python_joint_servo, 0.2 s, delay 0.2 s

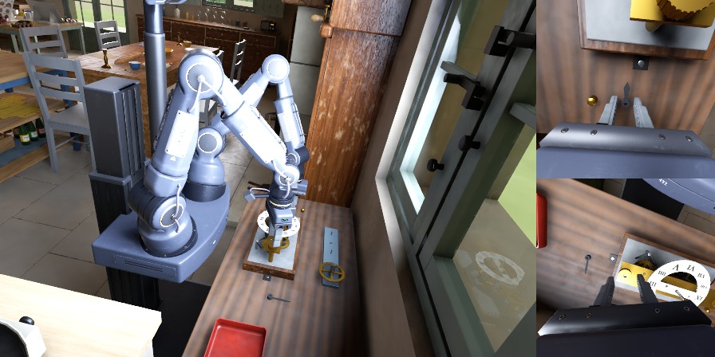R joints -60 33 -44 119 4 44 172, 360 -89 128, 0 0 -100, -41 91 0, 40. L joints 9 33 -1 121 -43 29 -61, 377 253 14, 0 0 -100, -100 0 0, 29. Torso joints 465. Base. Camera 404 -833 750, -10 86 -50, 98 18 12
right.servo_j([-1.049, 0.571, -0.764, 2.070, 0.078, 0.762, 3.010])
right.gripper.move(0.040)
left.servo_j([0.163, 0.581, -0.009, 2.115, -0.753, 0.506, -1.062])
left.gripper.move(0.029)
torso.move(0.465)
base.move(0.000, 0.000, 0.000)

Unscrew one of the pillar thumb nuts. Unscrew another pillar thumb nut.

left.servo_j([0.167, 0.545, 0.018, 2.118, -0.730, 0.545, -1.094])
